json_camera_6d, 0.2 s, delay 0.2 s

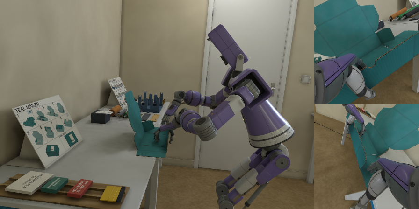R 105 143 1937, 5 96 28, -75 22 -62, 96, tips 15 -12 123, 21 106 124, 5 106 125, -13 107 121. L 43 220 1654, -13 93 33, 97 19 -17, 64, tips 15 -7 124, 21 -82 125, 3 -90 124, -12 -82 121. Base. Camera 1314, 6 -98 -19
{"right": {"position": [0.105, 0.143, 1.937], "rotation": [0.656, 0.182, -0.732, -0.753, 0.217, -0.621], "gripper": 0.096, "thumb": [0.015, -0.012, 0.123], "index": [0.021, 0.106, 0.124], "middle": [0.005, 0.106, 0.125], "ring": [-0.013, 0.107, 0.121]}, "left": {"position": [0.043, 0.220, 1.654], "rotation": [0.224, -0.301, 0.927, 0.966, 0.195, -0.171], "gripper": 0.064, "thumb": [0.015, -0.007, 0.124], "index": [0.021, -0.082, 0.125], "middle": [0.003, -0.090, 0.124], "ring": [-0.012, -0.082, 0.121]}, "base": [0.000, 0.000, 0.000]}

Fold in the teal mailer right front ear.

{"right": {"position": [0.182, 0.150, 1.928], "rotation": [0.657, 0.183, -0.731, -0.752, 0.226, -0.619], "gripper": 0.096, "thumb": [0.015, -0.012, 0.123], "index": [0.021, 0.106, 0.124], "middle": [0.004, 0.107, 0.125], "ring": [-0.013, 0.108, 0.121]}, "left": {"position": [0.046, 0.228, 1.655], "rotation": [0.220, -0.307, 0.926, 0.971, 0.163, -0.176], "gripper": 0.061, "thumb": [0.015, -0.008, 0.125], "index": [0.021, -0.082, 0.125], "middle": [0.004, -0.084, 0.125], "ring": [-0.012, -0.078, 0.121]}, "base": [0.000, 0.000, 0.000]}
